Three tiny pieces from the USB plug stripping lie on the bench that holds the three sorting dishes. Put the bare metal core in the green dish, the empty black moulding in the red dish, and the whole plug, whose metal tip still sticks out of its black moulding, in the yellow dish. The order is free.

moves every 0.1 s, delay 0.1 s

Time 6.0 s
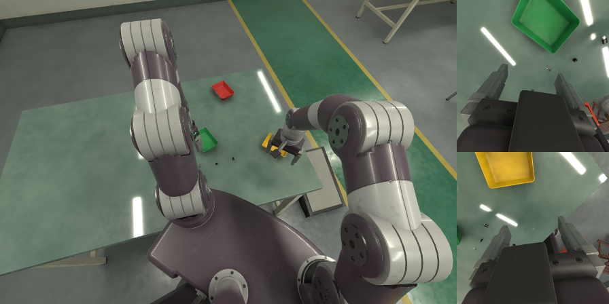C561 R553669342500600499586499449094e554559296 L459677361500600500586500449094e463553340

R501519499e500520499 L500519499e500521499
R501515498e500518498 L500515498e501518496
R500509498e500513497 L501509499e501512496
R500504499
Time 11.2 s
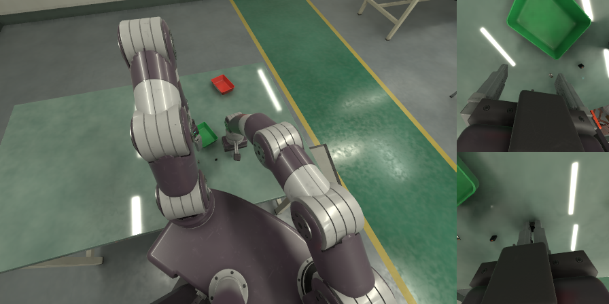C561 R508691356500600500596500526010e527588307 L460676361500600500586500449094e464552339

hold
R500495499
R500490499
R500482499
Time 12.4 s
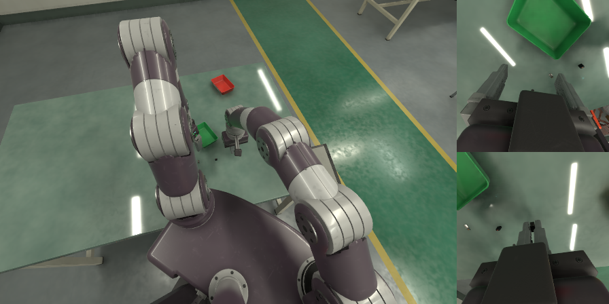C561 R508682356500600500596500527010e528581305 L460676361500600500586500449094e464552339

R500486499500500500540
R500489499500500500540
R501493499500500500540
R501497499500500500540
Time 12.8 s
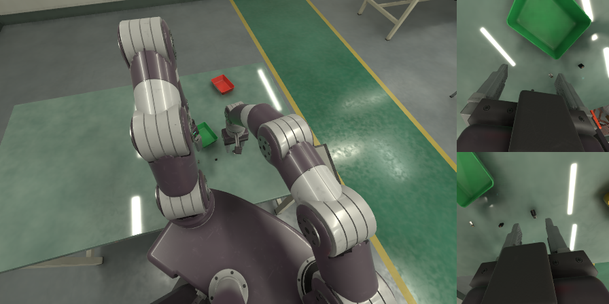C561 R508678357500600500596500527065e529578305 L460676361500600500586500449094e464552339

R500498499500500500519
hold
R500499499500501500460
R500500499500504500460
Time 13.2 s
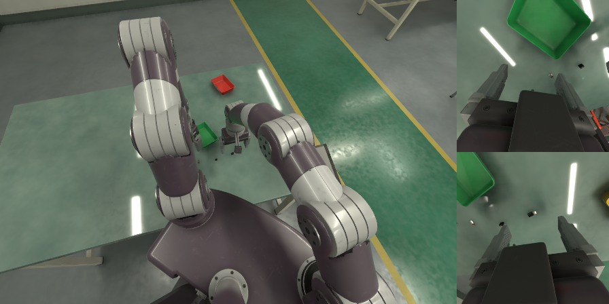C561 R508677357500600500596500527094e528578305 L460676361500600500586500449094e464552339

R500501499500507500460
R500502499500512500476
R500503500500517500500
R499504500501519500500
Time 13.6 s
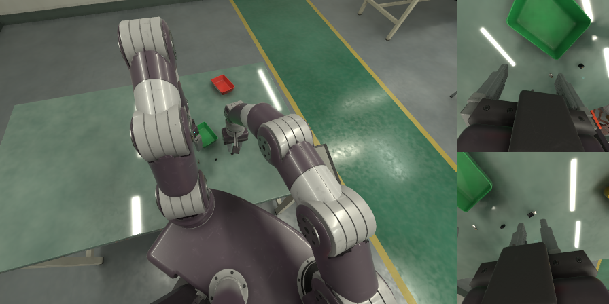C561 R508678357500600500599500514030e528579305 L460676361500600500586500449094e464552339

R499504500501520500500
R499504500500520501500
R500504500500520501500
R500504500500520500500
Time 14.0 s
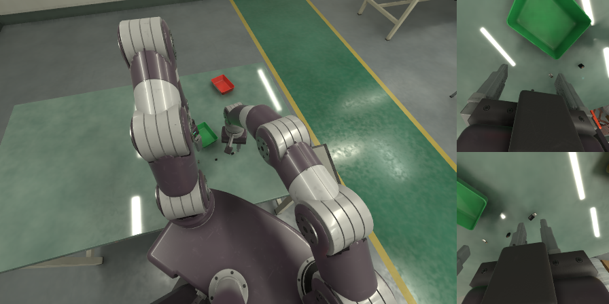C561 R507680357500600500599500485030e528581306 L460676361500600500586500449094e464552339

R500504500500520500500
R499504500500519500500
R499504499500519500500
R500504499500520500500
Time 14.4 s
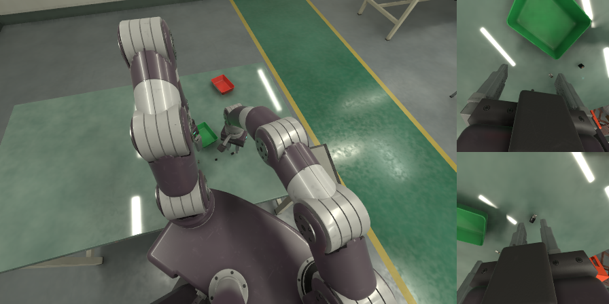C561 R507682358500600500591500458030e527583306 L460676361500600500586500449094e464552339

R500504499501520501500
R500504500501520501500
R500503499500519500500
R500503500500519500500
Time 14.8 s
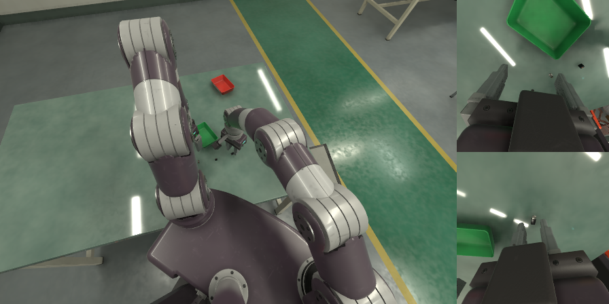C561 R507685358500600500575500433030e527585307 L460676361500600500586500449094e464552339

R500504499500519500500
R500504499500517500500
R500503499500514500500
R500504499501509501500
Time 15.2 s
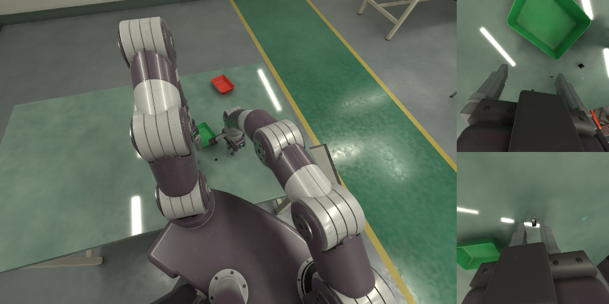C561 R507686358500600500555499417030e527587307 L460676361500600500586500449094e464552339

R500505499501505501500
R500503499500502500500
hold
hold
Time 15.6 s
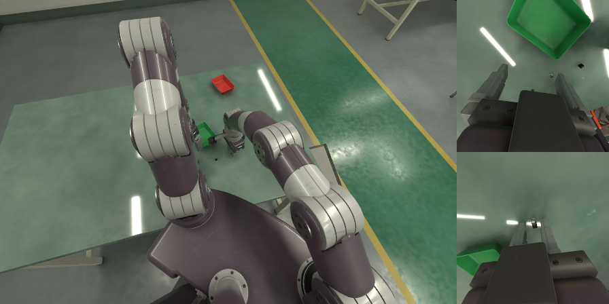C561 R506688358500600500549500413030e527588307 L460676361500600500586500449094e464552339

hold
R501500498
R501502497
R502504497
R501505498
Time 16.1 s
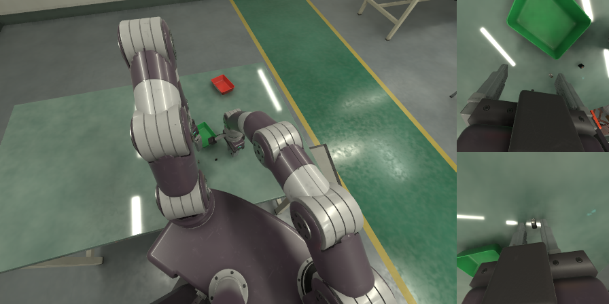C561 R507689358500600500549500413030e527588307 L460676361500600500586500449094e464552339

R501505499
R500505499
R500505499
R500505499
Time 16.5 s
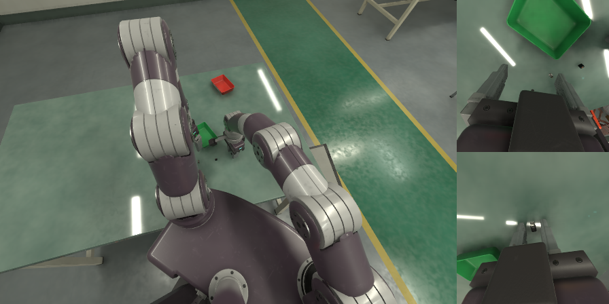C561 R507691358500600500549500413030e527590308 L460676361500600500586500449094e464552339

R500499499
hold
R500499499
hold
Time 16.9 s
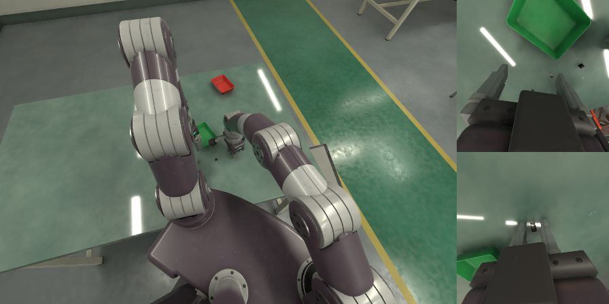C561 R507691358500600500549499413030e527590307 L460676361500600500586500449094e464552339

hold
hold
R500499499501500500477
hold
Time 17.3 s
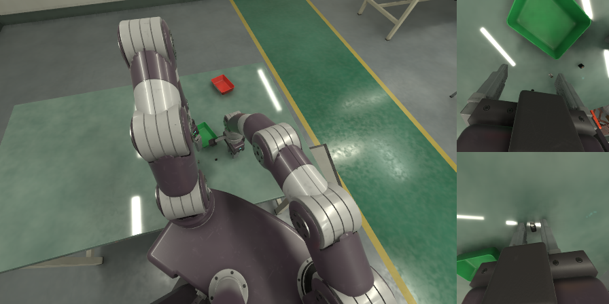C561 R507691357500600500549500413030e527589307 L460676361500600500586500449094e464552339

hold
hold
R500496500
R501491499
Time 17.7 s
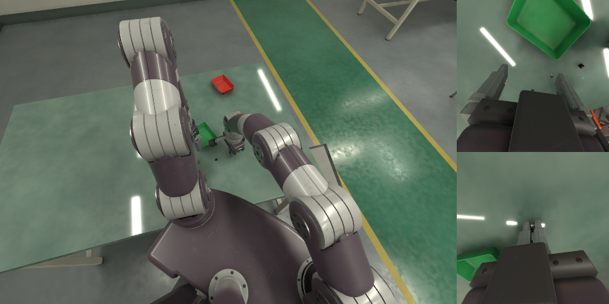C561 R507691357500600500549500413010e527589307 L460676361500600500586500449094e464552339

R501484499
R500476499
R500478499
R500487498
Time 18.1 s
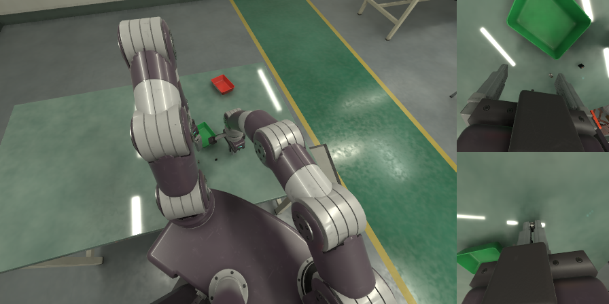C561 R507684358500600501549501413010e527583306 L460676361500600500586500449094e464552339

hold
hold
hold
R508497501
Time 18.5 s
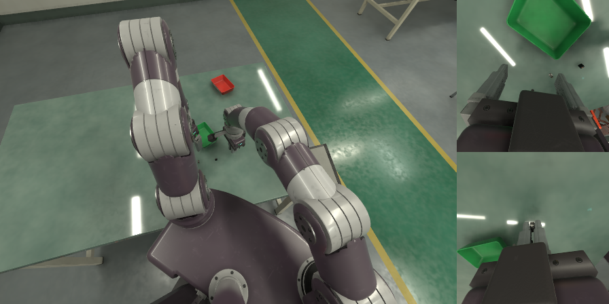C561 R507682357500600501549500413010e528583306 L460676361500600500586500449094e464552339

R517494503
R529489507
R539486510
R546484511
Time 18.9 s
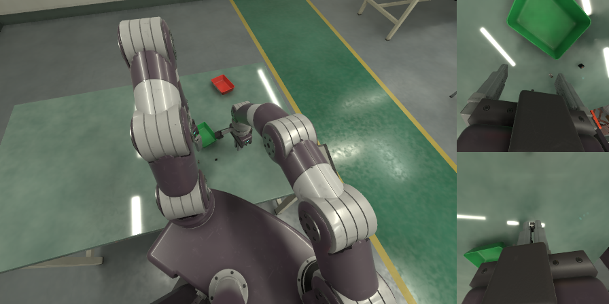C561 R518679360500600501549501413010e534579307 L460676361500600500586500449094e464552339

R548485511
R549488512
R551493512
R551496512
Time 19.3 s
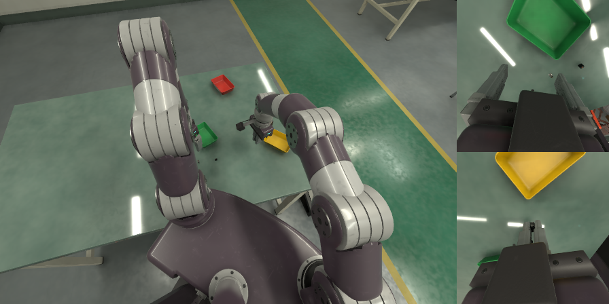C561 R538674366499600500549501413010e546577309 L460676361500600500586500449094e464552339

R551500512
R547508511
R540518510500500499500
R525526506
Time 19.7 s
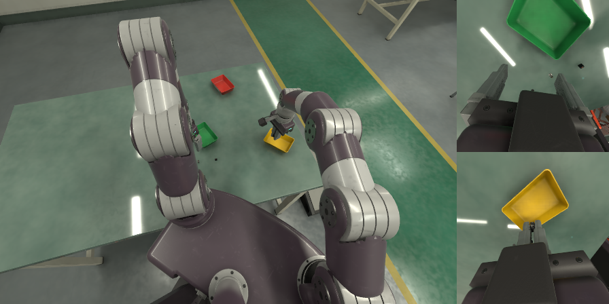C561 R557677370499600500549500413010e556582312 L459676361500600500586500449094e463552339

R511529502
R503524500
R500516499
R499509499
